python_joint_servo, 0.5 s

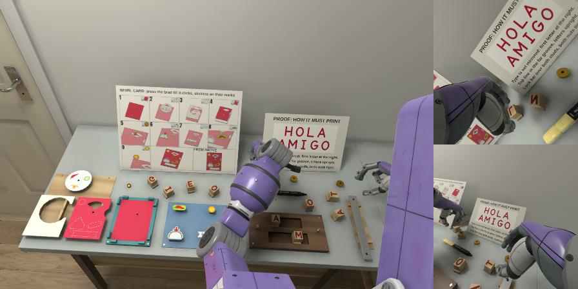R joints 128 62 -135 102 84 -6 43, 544 -210 130, 6 49 -87, 98 14 14, 36, tips 15 21 125, 24 72 125, 6 72 125, -10 41 66. L joints 66 10 -35 77 3 -80 20, 637 117 72, 2 26 -97, -100 9 0, 37, tips 15 -21 124, 24 -73 126, 7 -73 125, -10 -40 66. Torso joints 459. Base. Camera -17 260 894, 67 -1 -74, 4 -100 5
right.servo_j([2.242, 1.078, -2.357, 1.787, 1.473, -0.103, 0.758])
right.gripper.move(0.036)
right.move_thumb(0.015, 0.021, 0.125)
right.move_index(0.024, 0.072, 0.125)
right.move_middle(0.006, 0.072, 0.125)
right.move_ring(-0.010, 0.041, 0.066)
left.servo_j([1.147, 0.169, -0.603, 1.352, 0.054, -1.404, 0.348])
left.gripper.move(0.037)
left.move_thumb(0.015, -0.021, 0.124)
left.move_index(0.024, -0.073, 0.126)
left.move_middle(0.007, -0.073, 0.125)
left.move_ring(-0.010, -0.040, 0.066)
torso.move(0.459)
base.move(0.000, 0.000, 0.000)

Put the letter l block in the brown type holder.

right.servo_j([2.240, 1.080, -2.354, 1.789, 1.465, -0.105, 0.765])
right.move_thumb(0.015, 0.020, 0.125)
left.servo_j([1.164, 0.152, -0.605, 1.186, 0.062, -1.250, 0.323])
left.gripper.move(0.031)
left.move_thumb(0.015, -0.024, 0.124)
left.move_index(0.024, -0.068, 0.126)
left.move_middle(0.007, -0.069, 0.125)
left.move_ring(-0.010, -0.040, 0.065)
